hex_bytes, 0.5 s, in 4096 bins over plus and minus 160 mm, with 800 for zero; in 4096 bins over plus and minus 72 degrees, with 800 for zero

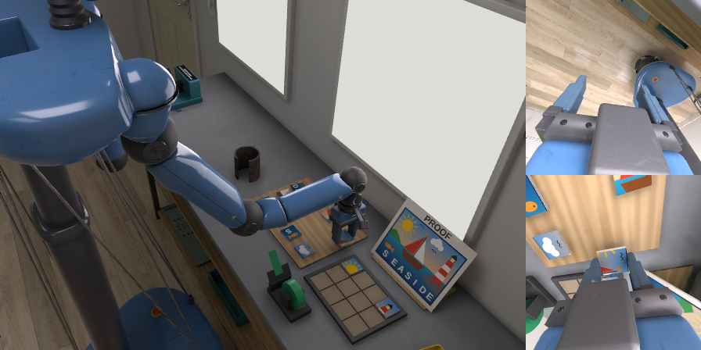R 254 1035 943, 1 100 0, 87 -1 49, 49. L -583 1096 1447, 0 100 1, 75 1 -66, 94. Base. Camera 1092, 0 64 76, 100 -1 0

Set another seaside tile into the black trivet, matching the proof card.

2FE69883C802802818806800800800800800800000800800800
